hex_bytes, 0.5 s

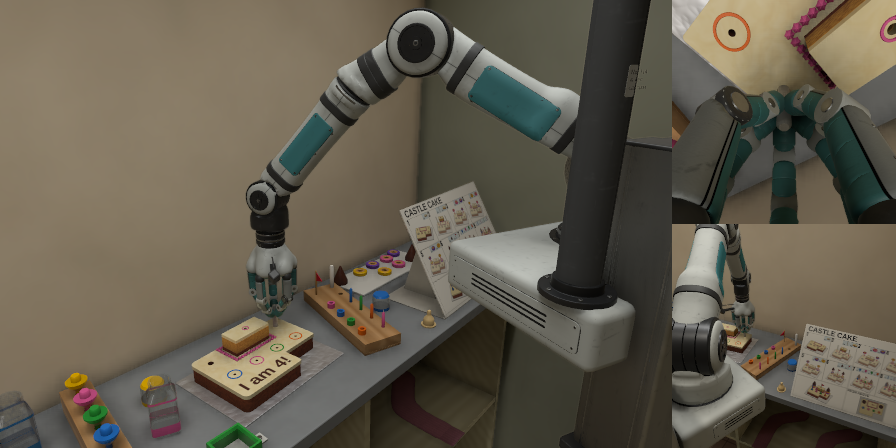R -139 498 936, 0 100 0, -72 0 70, 9, tips 0 -12 147, 12 -3 147, 7 10 148, -7 10 147, -12 -4 147. Camera 1441, 0 31 95, 100 1 0

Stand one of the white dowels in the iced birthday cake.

6BF85158A8037FF7BBCF58007667FB8A27C37F485488B7F67A087D7FC76D7CD7F6
